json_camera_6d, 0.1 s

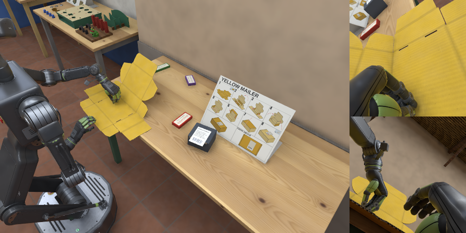R -484 38 1410, 65 -31 69, 16 -83 -53, 53, tips 15 13 125, 21 80 125, 4 80 125, -12 81 122, -28 83 109. L -391 -97 1543, 2 71 70, -86 -35 38, 0, tips 14 -45 124, 21 -51 125, 4 -52 124, -12 -51 122, -27 -53 110. Base. Camera 1808, 0 -72 -69
{"right": {"position": [-0.484, 0.038, 1.410], "rotation": [-0.739, -0.455, 0.496, 0.161, -0.835, -0.527], "gripper": 0.053, "thumb": [0.015, 0.013, 0.125], "index": [0.021, 0.080, 0.125], "middle": [0.004, 0.080, 0.125], "ring": [-0.012, 0.081, 0.122], "little": [-0.028, 0.083, 0.109]}, "left": {"position": [-0.391, -0.097, 1.543], "rotation": [-0.516, 0.608, -0.603, -0.856, -0.348, 0.382], "gripper": 0.000, "thumb": [0.014, -0.045, 0.124], "index": [0.021, -0.051, 0.125], "middle": [0.004, -0.052, 0.124], "ring": [-0.012, -0.051, 0.122], "little": [-0.027, -0.053, 0.110]}, "base": [0.000, 0.000, 0.000]}

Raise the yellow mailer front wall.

{"right": {"position": [-0.468, 0.019, 1.412], "rotation": [-0.740, -0.457, 0.494, 0.194, -0.848, -0.493], "gripper": 0.052, "thumb": [0.015, 0.013, 0.125], "index": [0.021, 0.080, 0.125], "middle": [0.004, 0.081, 0.125], "ring": [-0.012, 0.081, 0.122], "little": [-0.027, 0.083, 0.109]}, "left": {"position": [-0.394, -0.090, 1.549], "rotation": [-0.518, 0.605, -0.605, -0.856, -0.357, 0.375], "gripper": 0.000, "thumb": [0.017, -0.058, 0.118], "index": [0.020, -0.043, 0.122], "middle": [0.004, -0.050, 0.124], "ring": [-0.012, -0.052, 0.122], "little": [-0.027, -0.053, 0.110]}, "base": [0.000, 0.000, 0.000]}
